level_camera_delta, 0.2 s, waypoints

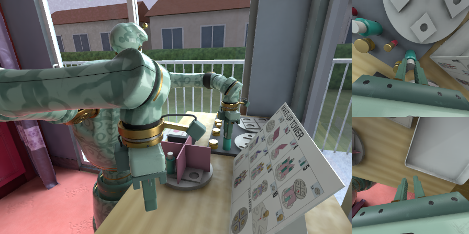R -56 257 258, 0 100 0, 26 0 -97, 17. L 215 383 736, 0 100 0, 15 0 -99, 20. Base. Camera 469, -1 37 93, 100 4 0

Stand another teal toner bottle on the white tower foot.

R500500500500500499500 L499488499500499500498 B500500500
